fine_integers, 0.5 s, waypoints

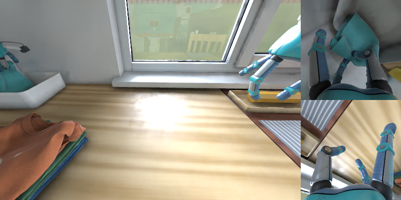R 361 -257 147, 0 1 -100, 3 100 1, 39, tips 0 -26 123, 90 0 114, 0 26 123, -96 0 108. L 591 620 128, 14 53 -84, -5 -84 -54, 7, tips 0 10 121, 76 0 122, 0 -10 120, -76 0 122. Base. Head 0 35. Camera 165 0 271, 82 0 -58, 0 -100 0
36091,-25670,14671,-445,-31377,-124,3916,0,-2631,12295,9004,0,11379,0,2625,12325,-9636,0,10830,59147,62019,12839,-25654,1152,-1614,717,0,1033,12066,7569,0,12192,0,-1024,12021,-7570,0,12189,0,0,0,16,6119

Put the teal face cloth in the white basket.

36103,-25695,14682,-444,-31379,-125,3924,0,-2556,12293,9455,0,10978,0,2561,12317,-9682,0,10831,59133,58717,11852,-25874,1247,-1298,0,0,-392,11155,7560,0,12199,0,1019,10644,-7600,0,12176,23,-3,5,16,6144
